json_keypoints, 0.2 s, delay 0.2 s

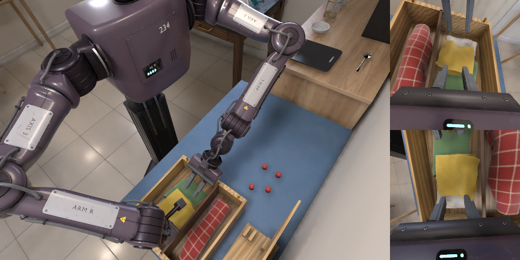R 366 -273 109, -32 21 -92, 95 9 -31, 38. L 355 -142 113, -5 -73 -69, -98 -10 17, 30. Base. Camera 651 -292 901, -48 34 -80, 69 72 -10
{"right": {"points": [404.9, -298.0, 219.5, 338.9, -275.2, 117.8, 393.5, -270.1, 99.8]}, "left": {"points": [360.9, -54.5, 195.2, 330.9, -144.1, 117.2, 379.7, -139.0, 108.5]}, "base": [0.0, 0.0, 0.000]}

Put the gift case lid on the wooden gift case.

{"right": {"points": [407.0, -310.7, 244.0, 344.2, -287.9, 140.3, 399.3, -282.3, 124.2]}, "left": {"points": [357.1, -38.8, 217.1, 329.0, -125.9, 135.5, 378.1, -120.9, 128.5]}}
